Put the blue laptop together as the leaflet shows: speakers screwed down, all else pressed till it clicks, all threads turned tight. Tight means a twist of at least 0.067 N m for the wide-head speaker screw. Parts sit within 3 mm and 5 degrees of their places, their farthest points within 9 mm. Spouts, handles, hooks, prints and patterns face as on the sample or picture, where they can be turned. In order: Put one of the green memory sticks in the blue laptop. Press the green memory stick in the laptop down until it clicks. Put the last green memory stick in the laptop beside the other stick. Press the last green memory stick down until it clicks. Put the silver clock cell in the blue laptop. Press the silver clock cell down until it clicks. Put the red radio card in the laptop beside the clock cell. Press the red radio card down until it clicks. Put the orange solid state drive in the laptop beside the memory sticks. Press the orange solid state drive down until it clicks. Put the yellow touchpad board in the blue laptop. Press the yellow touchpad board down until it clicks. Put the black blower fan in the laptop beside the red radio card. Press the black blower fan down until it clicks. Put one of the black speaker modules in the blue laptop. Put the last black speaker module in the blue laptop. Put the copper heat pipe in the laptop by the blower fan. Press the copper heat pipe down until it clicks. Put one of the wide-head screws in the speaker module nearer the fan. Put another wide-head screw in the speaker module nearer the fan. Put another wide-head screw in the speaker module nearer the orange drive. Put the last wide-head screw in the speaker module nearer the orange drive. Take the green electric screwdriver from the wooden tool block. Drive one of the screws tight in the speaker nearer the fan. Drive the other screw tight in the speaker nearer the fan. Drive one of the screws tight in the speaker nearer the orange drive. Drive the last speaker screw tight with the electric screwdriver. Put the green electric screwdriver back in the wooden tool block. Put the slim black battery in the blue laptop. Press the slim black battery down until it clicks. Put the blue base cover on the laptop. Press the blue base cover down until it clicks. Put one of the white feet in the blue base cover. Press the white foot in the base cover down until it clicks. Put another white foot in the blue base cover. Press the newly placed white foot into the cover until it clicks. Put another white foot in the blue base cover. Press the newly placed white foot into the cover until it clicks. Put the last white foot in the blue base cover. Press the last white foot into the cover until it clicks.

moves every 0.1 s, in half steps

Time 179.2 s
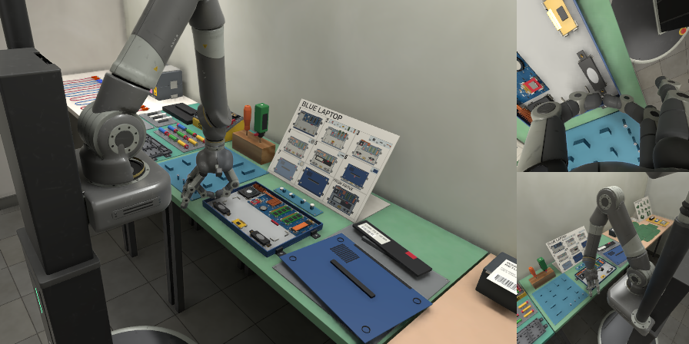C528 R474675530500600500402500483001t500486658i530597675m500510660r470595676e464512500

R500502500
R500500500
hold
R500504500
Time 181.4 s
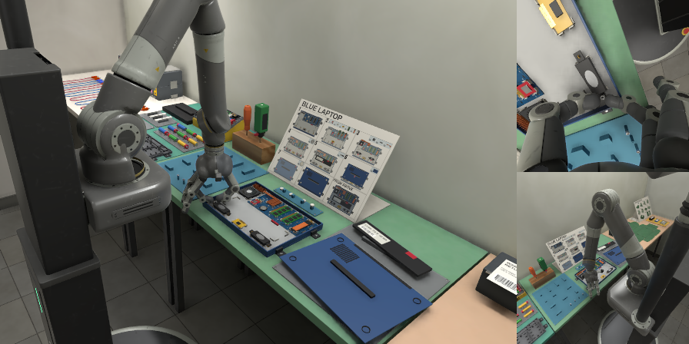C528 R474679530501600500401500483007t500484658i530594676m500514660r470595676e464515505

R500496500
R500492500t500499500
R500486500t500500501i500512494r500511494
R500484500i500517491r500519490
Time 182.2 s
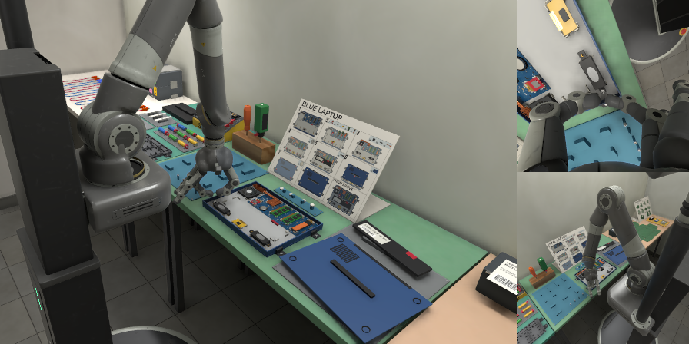C528 R474673530501600500401501483007t500484658i530620661m500514660r470616665e463511500

Ri500506495r500505496
Rr500505496
Rr500505496
Ri500501499r500505496
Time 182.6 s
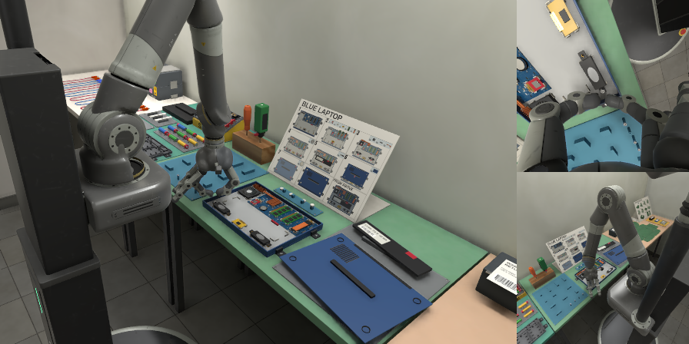C528 R474673530500600499401500483007t500484658i530624657m500514660r470621661e463511499

R494496508t500498500m500502500r500505496
R482490519
R465488536t500499500e472494516
R447488555r500502498e462498529
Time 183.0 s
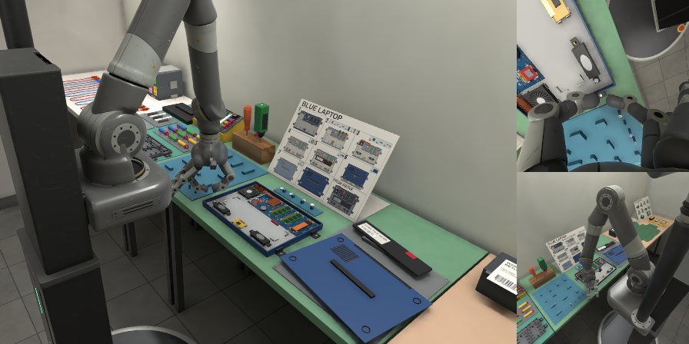C528 R469671536501600500401500483010t500482658i530624657m500515660r470623659e459510501

R441492563e464502533
R445500558e471506534
R457504545502500501500e481508528
R471504531
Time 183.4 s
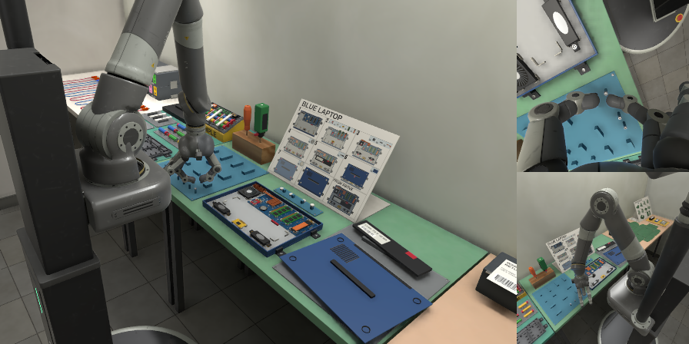C528 R458671547501600500401501483010t500482658i530624657m500516660r470623659e452511508

R484502518
hold
hold
hold
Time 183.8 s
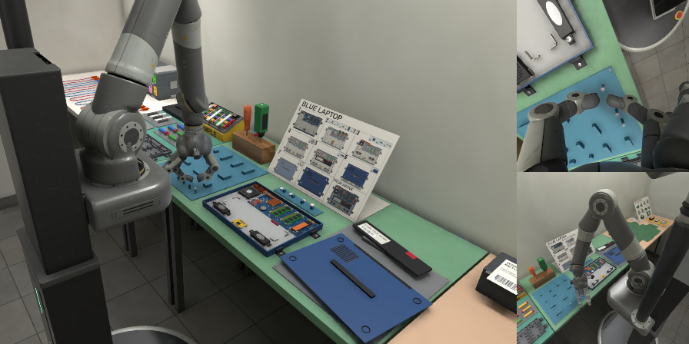C528 R457671549500600500401500483010t500482658i530624657m500516660r470623659e452512509

hold
R500516500
R498532499
R499536502
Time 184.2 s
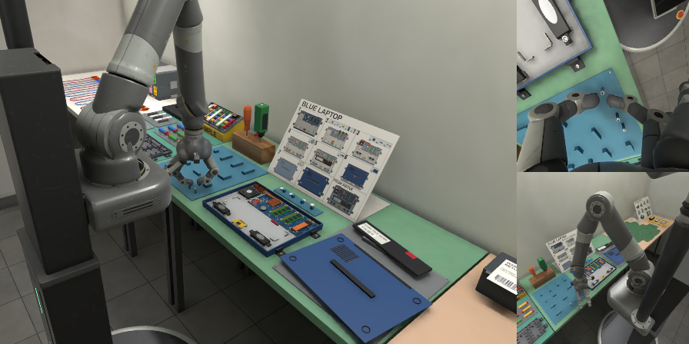C528 R456676549500600500401500483010t500482658i530624657m500516660r470623659e453514512

R500528500
R498516499
R500504500
hold
hold
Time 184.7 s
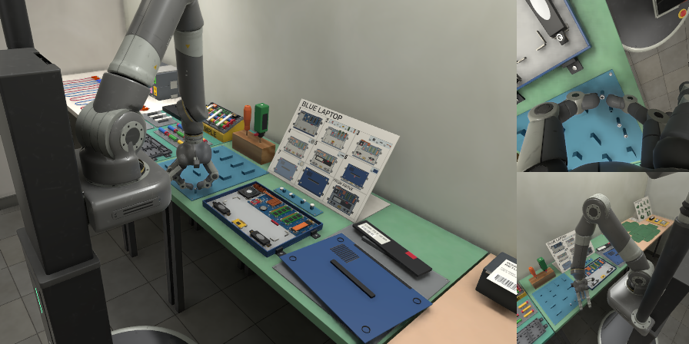C528 R456679549500600500401500483010t500482658i530624657m500516660r470623659e453517516

Rt500504500m500496500r500502498
Rt500505500m500495500
Rt500505500m500495500
Rt500504500m500495500
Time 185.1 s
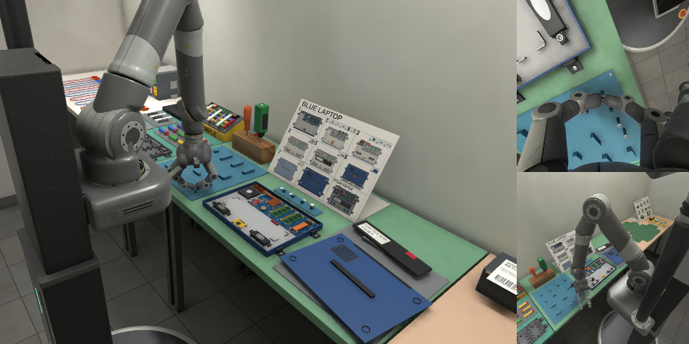C528 R456679549500600500401500483002t500486658i530624657m500511660r470622659e453517516

Rt500499500m500499500
Rt500501498i500498502m500496497r500501499
Rt500503497i500495505m500494496r500498502
Rt500504497i500493506m500493496r500493505
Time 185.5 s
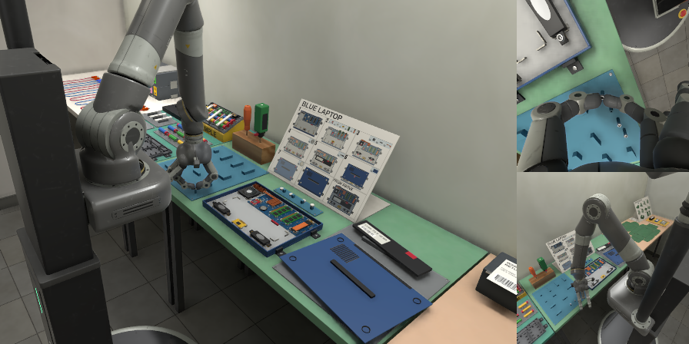C528 R456679549500600500401500483001t500486658i530622659m500510660r470620661e453517516

Ri500492506r500492507
R500498500t500505497i500492506r500492506
R500488500i500492506r500496503
R504476495i500492505r500496503
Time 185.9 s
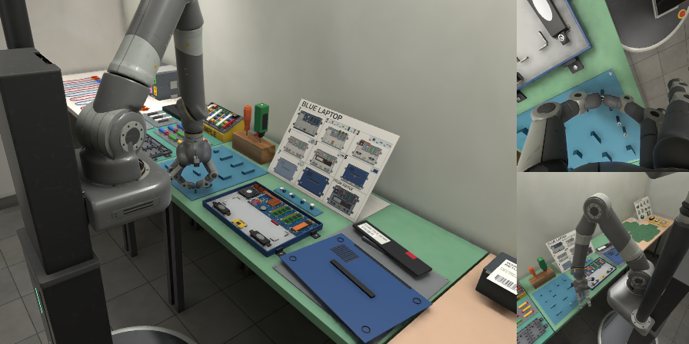C528 R456677549500600500401500483001t500486658i530612667m500510660r470611668e453516515

R519466479i500492505
R539466457i500492505r500498501
R562476434i500492505
R574488418i500492505
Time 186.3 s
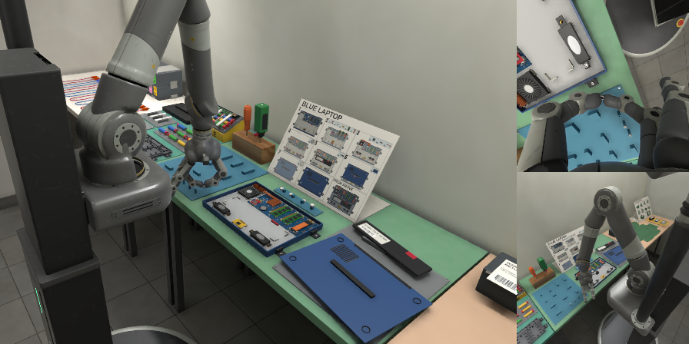C528 R465671540500600500401500483001t500486658i530603673m500510660r470605672e456510504

R580496413
R578500413
R570504420i500499500
R559510434
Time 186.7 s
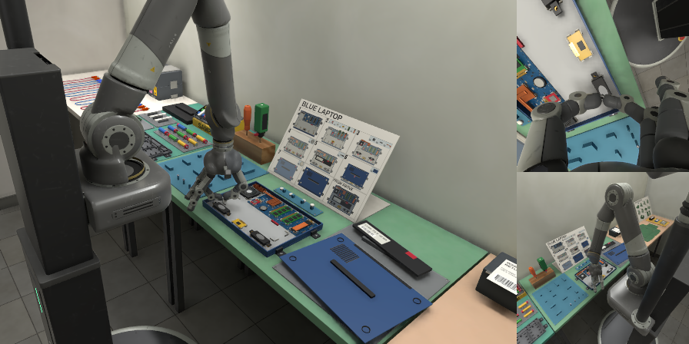C528 R483671519500600501401500483001t500486658i530597676m500510660r470603673e466509490

R538518461
R517522485i500498500
R505514496
hold
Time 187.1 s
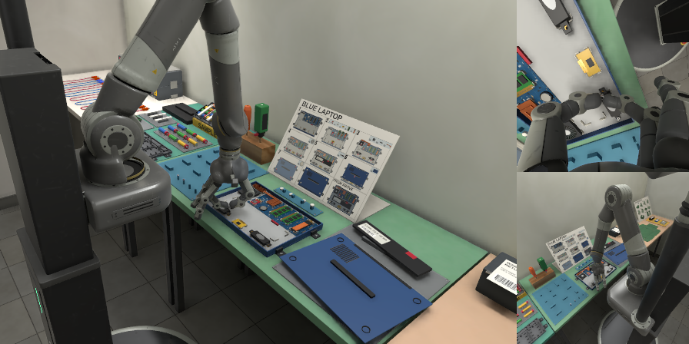C528 R487675516500600500401500483001t500486658i530595676m500510660r470603673e471512489

R500500500
hold
R499502502
R498508499498500499500
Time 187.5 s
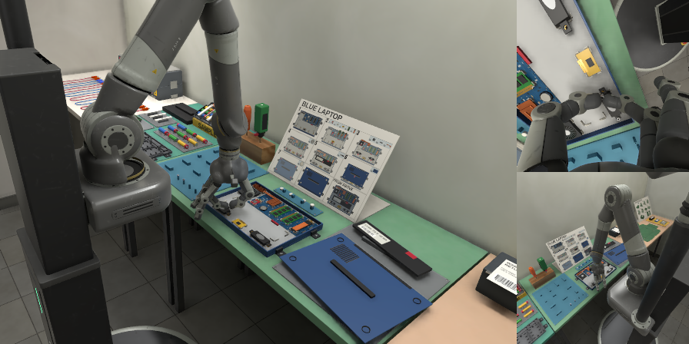C528 R486675516500600500401500483001t500486658i530595676m500510660r470603673e471512490

R498516499
R497516500497500500500
R500512500
R500510500
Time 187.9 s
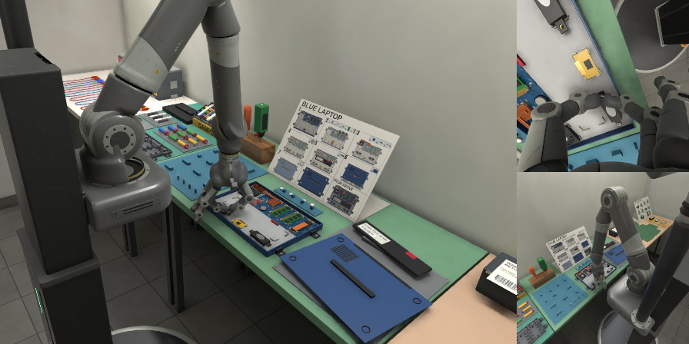C528 R486679516500600498401500483001t500486658i530595676m500510660r470603673e472514494

R500508500
hold
hold
Rt500503499m500496499r500503499
Rt500500501m500499500r500501500
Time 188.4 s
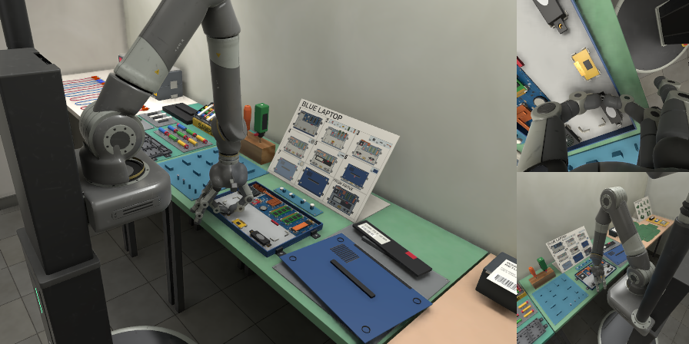C528 R486679516500600498401500483001t500486658i530595676m500511660r470603673e472515495

Rt500498500m500501500
Rt500497500m500503500r500499501
hold
Rt500499500i500502499r500502499
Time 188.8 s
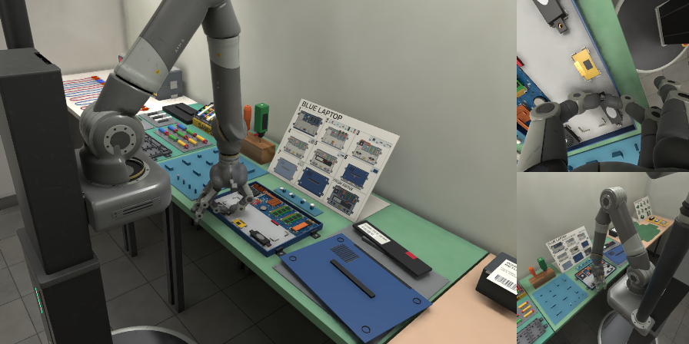C528 R486679516500600498401500483005t500484658i530595676m500512659r470603673e472515495

Ri500504498m500502501r500503498
hold
Ri500502499m500502501
R500496500
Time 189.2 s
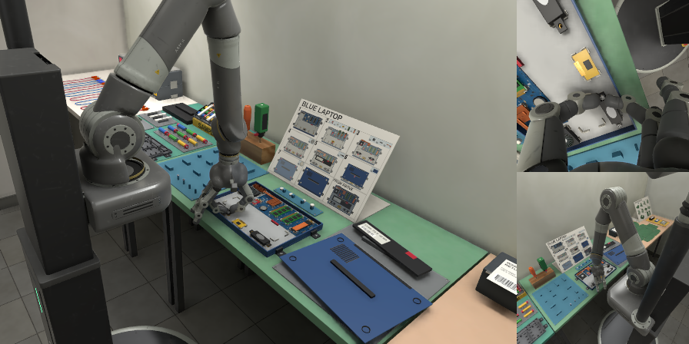C528 R486679516500600498401500483006t500484658i530599674m500513659r470603674e472515495

R500492500
R498488499i500508496r500509494
R500484500i500514492r500510493
R500480500i500516491r500516488
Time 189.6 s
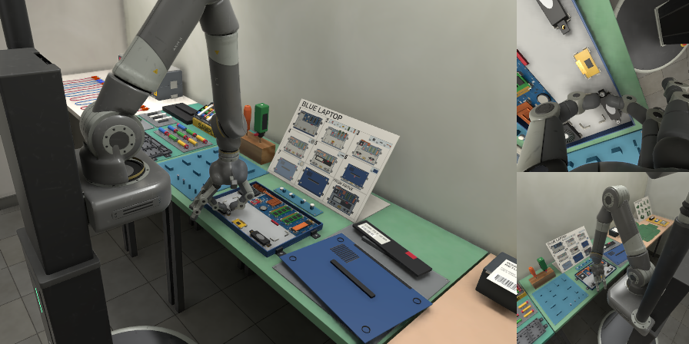C528 R486676516500600498401500483007t500484658i530609669m500514660r470607671e471513493

R500482500i500514491r500512491
R500486500i500512491r500510492
R500492500i500508493
R500496500e493496502
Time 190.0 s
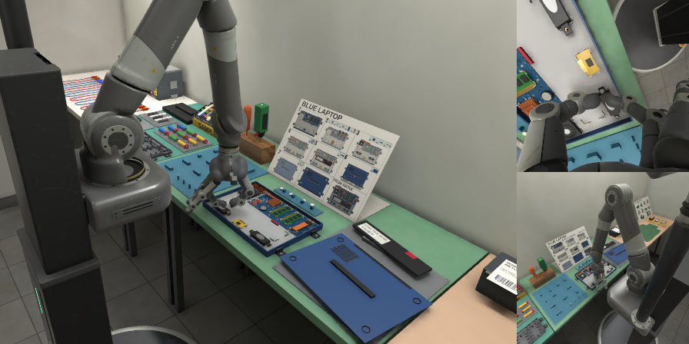C528 R486674516500600498401500483007t500484658i530623659m500514660r470613666e469511490

Rr500513489
hold
Ri500501499r500510491
R495498506500504500500t500498500m500501500r500504497
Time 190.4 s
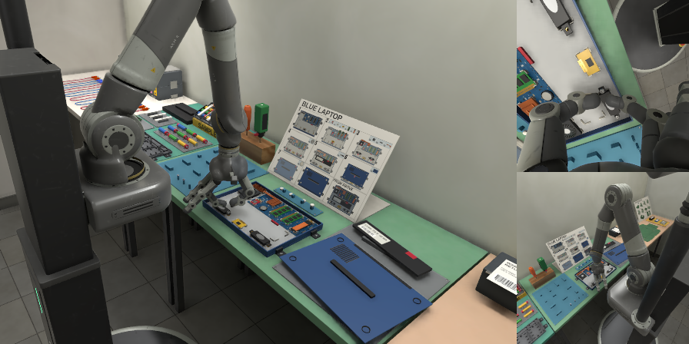C528 R486673516500600498401500483007t500484658i530624657m500514660r470623658e468511490

R482494519500510500500r500502498
R465492541501520498500r500501498
R448490561501530498500r500501499
R435490574500538500500
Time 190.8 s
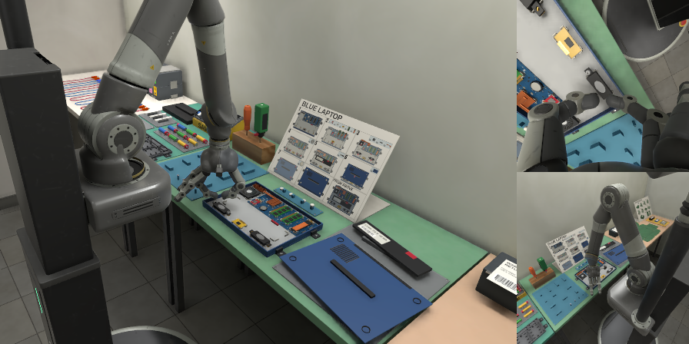C528 R479672524501600499400501498010t500482658i530625657m500515660r470624657e462510496

R429492582502542501500
R428496583502544501500
R428498583502544501500
R426500582502542501500
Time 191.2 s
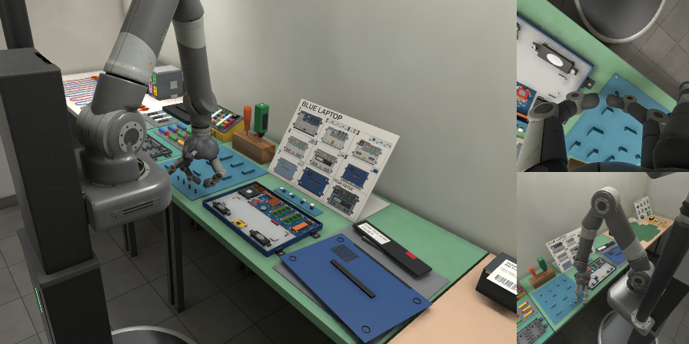C528 R461671545500600499406501535010t500482658i530625657m500515660r470625656e451510507

R427502580502542501500
R434502575502538501500
R444502565502532501500
R459502549503526500500e461510528
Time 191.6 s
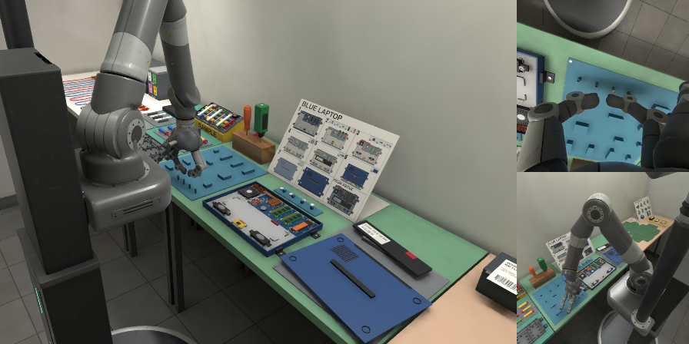C528 R449671559500600499418501557010t500482658i530625657m500515660r470625657e441513516

R473502532502518501500
R484500518502510501500
R495500506
hold
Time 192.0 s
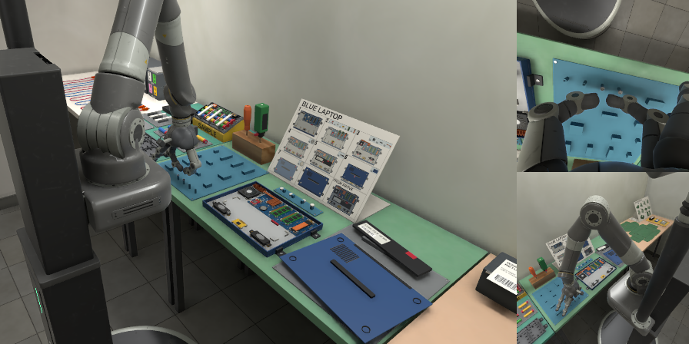C528 R444671564500600500424500565010t500482658i530625657m500515660r470625657e437514519

hold
R500500500
R500502500
R500516500
R500532500498500499500
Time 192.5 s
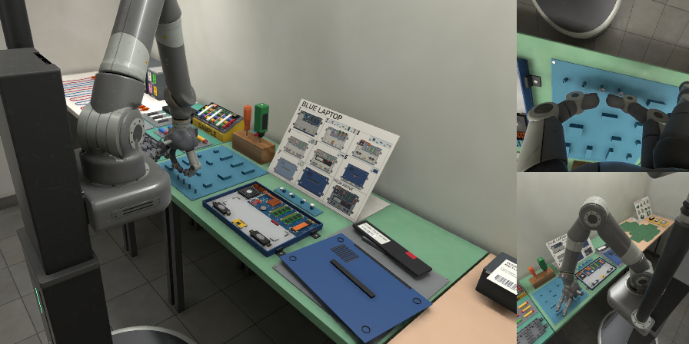C528 R444674564500600500424500565010t500482658i530625657m500515660r470625657e437515520

R500534500
R500528500
R501514498
R501504498
